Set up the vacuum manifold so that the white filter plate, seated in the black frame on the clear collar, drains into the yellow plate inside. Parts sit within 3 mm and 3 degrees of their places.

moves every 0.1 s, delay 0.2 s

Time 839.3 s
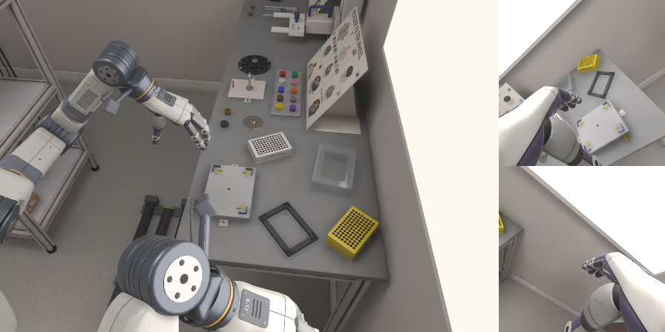C549 R503633290500600500599500487096t515488623i521606624m504606625r487607622l472604602e447610220 L457650401500600500401500513096t515512623i521394624m504394625r487393622l472396602e376657420

hold
B500502501
B500508503
B500515505
B500523508
B500531511
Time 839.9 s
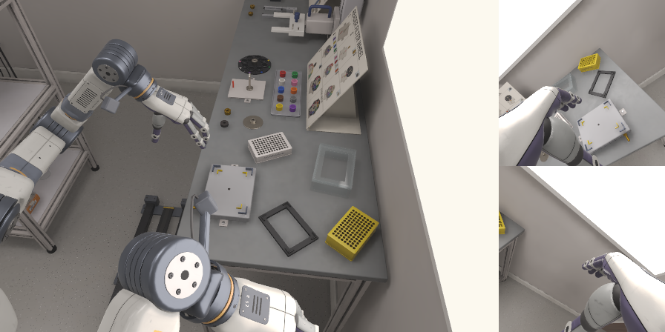C549 R503633292500600500599500487096t515488623i521606624m504606625r487607622l472604602e447610222 L457649403500600500401500513096t515512623i521394624m504394625r487393622l472396602e376657421

B500539514
B501545516
B502551518
B502556520
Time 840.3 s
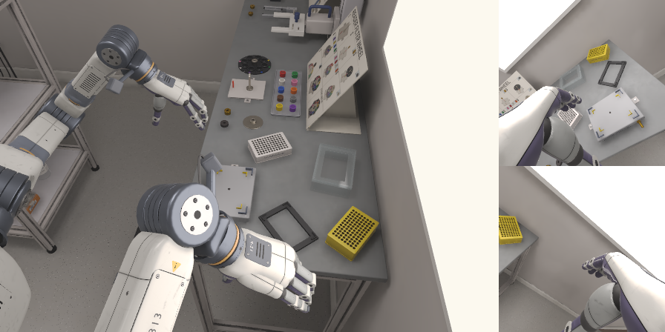C549 R505633312500600500600500491096t515488623i521606624m504606625r487607622l472604602e451610237 L455649421500600500400500509096t515512623i521394624m504394625r487393622l472396602e373657434

B503561522
B505564523
B506567524
B508570524
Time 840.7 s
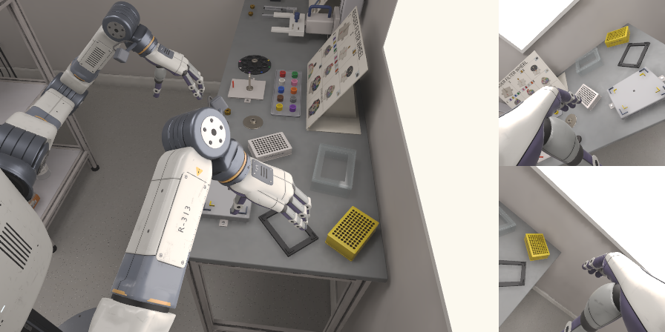C549 R507633346500600500600500497096t515488623i521606624m504606625r487607622l472604602e457610266 L450649452500600500400500503096t515512623i521394624m504394625r487393622l472396602e368657458

B509571525
B510571526
B512571526
B513569525
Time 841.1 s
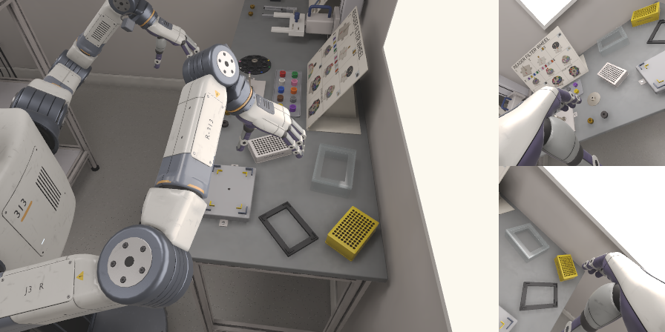C549 R509633387500600500600500504096t515488623i521606624m504606625r487607622l472604602e465610303 L445650489500600500400500496096t515512623i521394624m504394625r487393622l472396602e362657488

B513566524
B514563523
B515560521
B514555520
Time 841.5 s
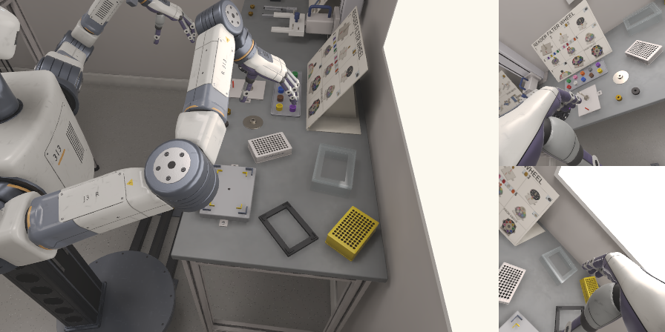C549 R510633428500600500599500512096t515488623i521606624m504606625r487607622l472604602e472610341 L438650524500600500401500488096t515512623i521394624m504394625r487393622l472396602e355657518

B514549519
B513543516
B511536513
B510530511
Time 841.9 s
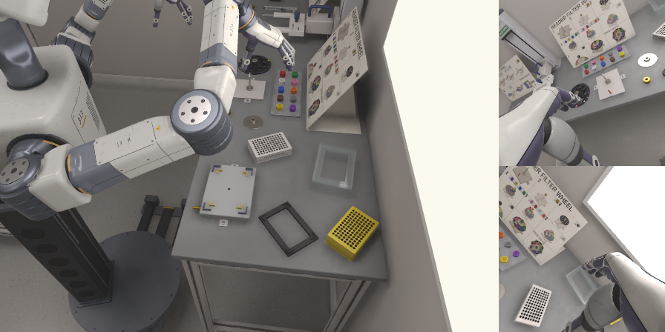C549 R511633463500600500598500518096t515488623i521606624m504606625r487607622l472604602e479610378 L433650555500600500402500482096t515512623i521394624m504394625r487393622l472396602e350657546

B507523509
B505516506
B503508503
hold
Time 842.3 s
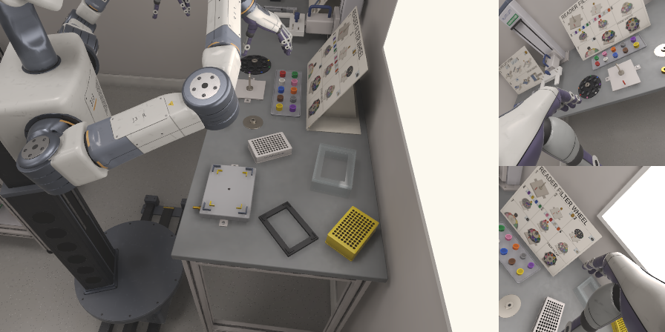C549 R511633478500600500598500521096t515488623i521606624m504606625r487607622l472604602e481610392 L430650567500600500402500479096t515512623i521394624m504394625r487393622l472396602e347657556

hold
hold
hold
hold
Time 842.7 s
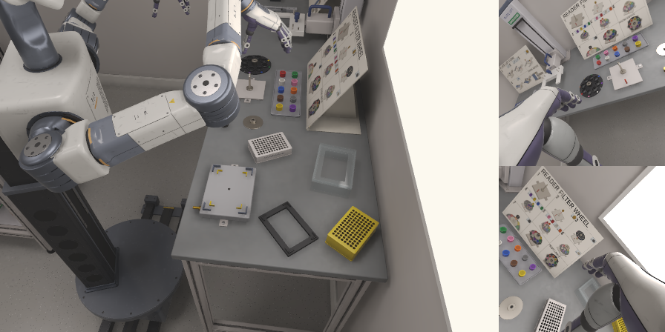C549 R511633477500600500598500521096t515488623i521606624m504606625r487607622l472604602e481610393 L430649567500600500402500479096t515512623i521394624m504394625r487393622l472396602e347657557

hold
hold
hold
Rt500499500i500502500
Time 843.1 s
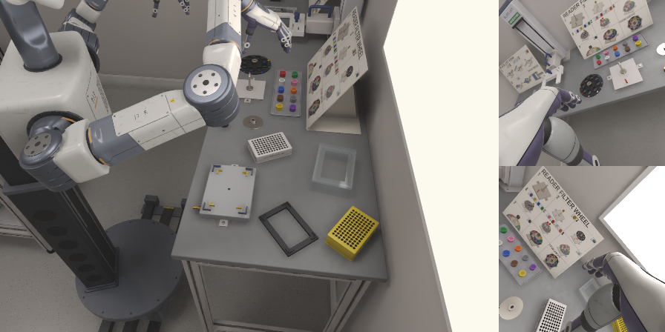C549 R511633478500600500598500521096t515488623i521606624m504606625r487607622l472604602e481610393 L430650567500600500402500479096t515512623i521394624m504394625r487393622l472396602e347657557

Rt500493497i500508496m500504498r500502499
Rt498486492i500517490m500511493r500509495l500505497
Rt500480488i500520487m500520487r500513492l499509494
Rt500483487i500519485m500519486r500520485l498516486
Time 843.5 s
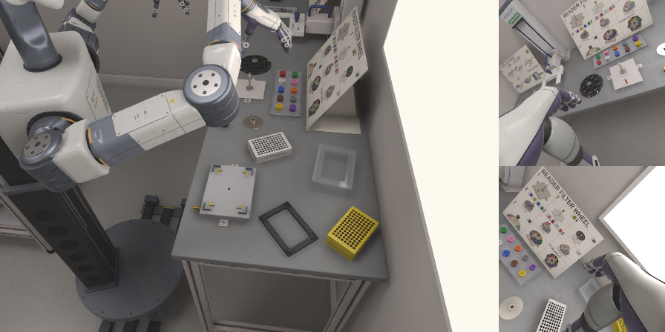C549 R511633478500600500598500521096t515485622i521608623m504608624r487608621l472604602e481610393 L430650567500600500402500479096t515512623i521394624m504394625r487393622l472396602e347657557

Rt500489490l498516484
Rt500495495m500506495
Rt500498498r500504496
Rm500501499l499503496
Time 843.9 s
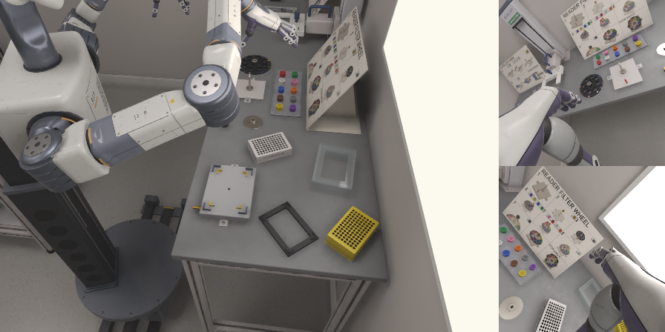C549 R511633478500600500598500521096t514464608i521629608m504629610r487628607l471620590e481610393 L430649567500600500402500479096t515512623i521394624m504394625r487393622l472396602e347657557

R503503495t501508507i500487510m500487510r500489509l501488511
R508508486500501500500t500512509m500487510
R516515474500503500500t500511508i500487509m500487509r500489509l501488510
R522520464500506500500t500509505i500488508m500488508r500489508l500493505
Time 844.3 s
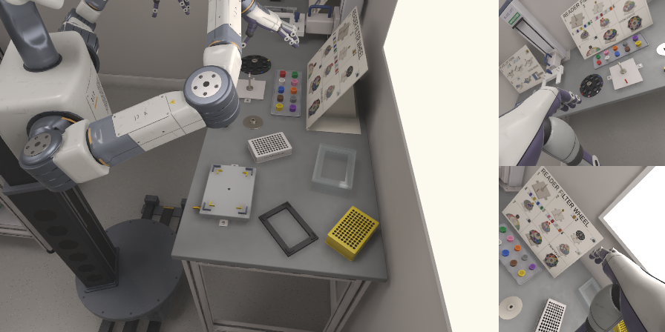C549 R511633477500600500598500521096t515467610i521624612m504624614r487625609l471615594e481610392 L430650567500600500402500479096t515512623i521394624m504394625r487393622l472396602e347657557

R525524459500508500500t500506503i500489507m500488507r500489507
R525525458500510500500t500504503i500491506m500495503r500490506e507515466
R526525458500513500500t500503502m500495502e505513469
R526525457500514500500t500504503m500498501r500497501e503512470
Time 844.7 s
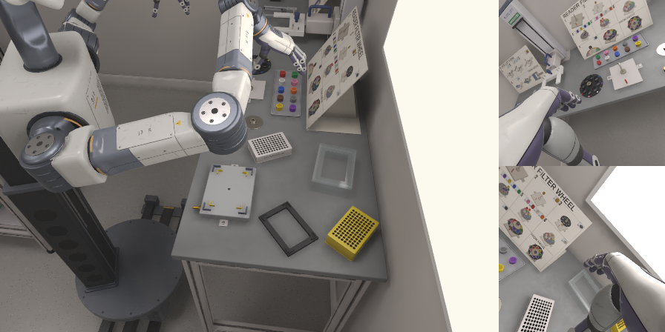C549 R520642461500600500599500511096t515479618i521609623m504609624r487611620l472604602e485616380 L430649567500600500402500479096t515512623i521394624m504394625r487393622l472396602e347657557

R526525457500514500500t500508504
R526526457500514500500t500506502i500498501m500497501
R526525458499514500500t500501500i500502499m500499500
R526525457499514501500t500502501
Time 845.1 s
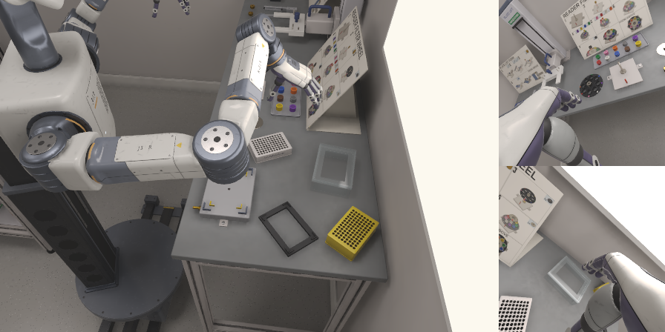C549 R531653443500600501600500491096t515485622i521604625m504606625r488606621l472604602e486622366 L430650567500600500402500479096t515512623i521394624m504394625r487393622l472396602e347657557

R525524458500514500500m500501500e498509479
R525525458500514500500i500501500m500501500
R526524457500514500500
R526525457500514500500
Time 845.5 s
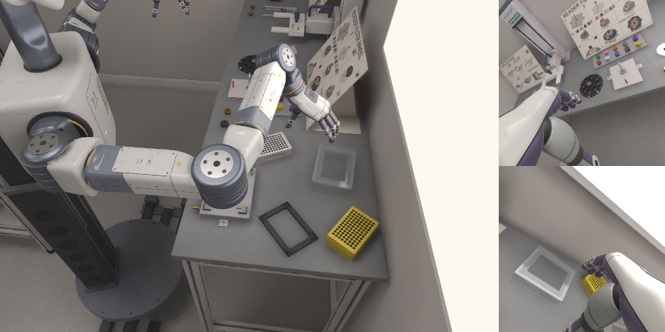C549 R542664424500600500596500470096t515487623i521606624m504605625r488606621l472604602e485628356 L430650567500600500402500479096t515512623i521394624m504394625r487393622l472396602e347657557

R526526458500514499500
R526525458499514499500e497510489
R526525457499514500500e498507492
R525525457500514500500
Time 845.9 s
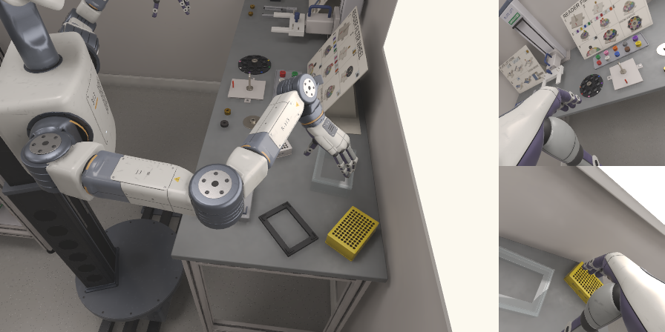C549 R553675406500600500587500451096t515488623i521606624m504606625r488606621l472604602e484633349 L430649567500600500402500479096t515512623i521394624m504394625r487393622l472396602e347657557

R525525458500512500500
R525525460500509499500
R522527464500507499500
R516527473500504500500
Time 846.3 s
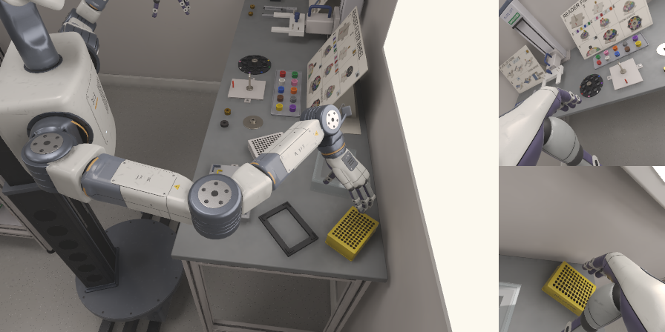C549 R563685387499600500577501436096t515488623i521605624m504606625r488606621l472604602e483637346 L430649567500600500402500479096t515512623i521394624m504394625r487393622l472396602e347657557

R510525483500502500500
R505521492e499507501
R502514498e499504501
Re500502501
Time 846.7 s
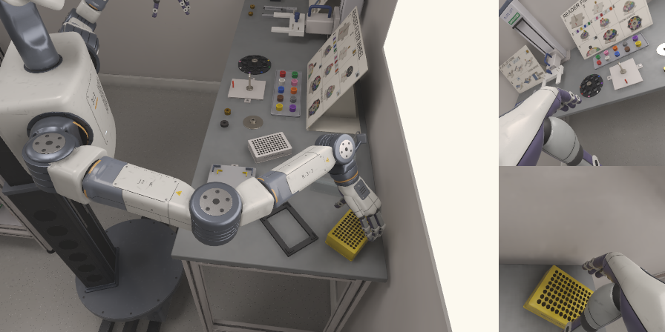C549 R569697377499600500573501432096t515488623i521605624m504606625r488606621l472604602e482643346 L430649567500600500402500479096t515512623i521394624m504394625r487393622l472396602e347657557

hold
R500499500
hold
hold
R500508500499500499500
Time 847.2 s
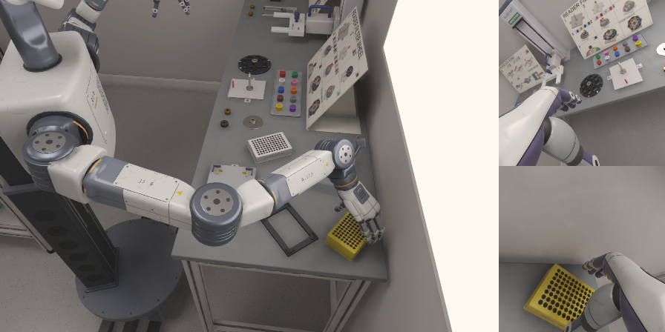C549 R570699376500600500573500432096t515488623i521605624m504606625r488606621l472604602e482644346 L430650567500600500402500479096t515512623i521394624m504394625r487393622l472396602e347657557

R501516501
R501519501
R501518500
R500515500
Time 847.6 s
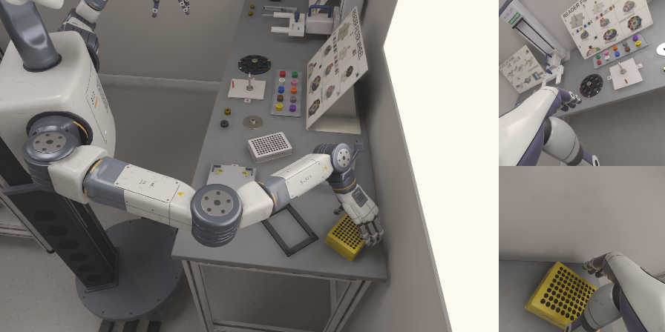C549 R570703377501600499573499432096t515488623i521605624m504606625r488606621l472604602e482645347 L430649567500600500402500479096t515512623i521394624m504394625r487393622l472396602e347657557

R499509500
R499504500
R500502500
hold
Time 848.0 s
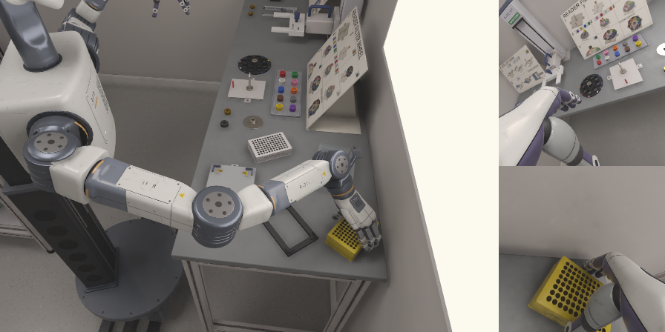C549 R570709377500600499573499432096t515488623i521605624m504606625r488606621l472604602e482648348 L430649567500600500402500479096t515512623i521394624m504394625r487393622l472396602e347657557

R500500500t500511501i500489501m500488500r500488500l501491505
Ri500488501
Rt500512501i500487500m500489500r500488500l501491504
Rt500509500i500493500m500488500r500488500l500491503
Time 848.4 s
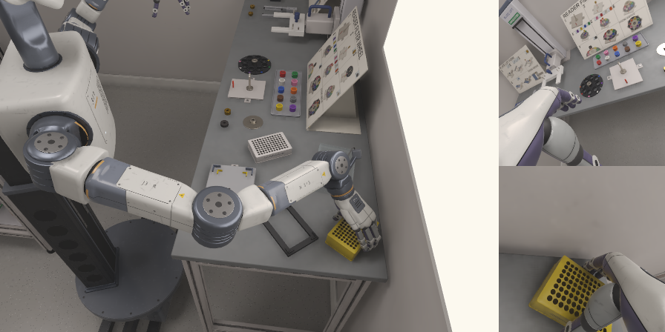C549 R570709377500600499573499432090t515494624i521599626m504599626r488600622l472600605e482649348 L430650567500600500402500479096t515512623i521394624m504394625r487393622l472396602e347657557

Rt500506501i500499501m500499500r500499500l500497501
Rt500516502i500496501m500499500r500499500
Rt499526501i500492501m500499500r500499500
Ri500489501m500495500
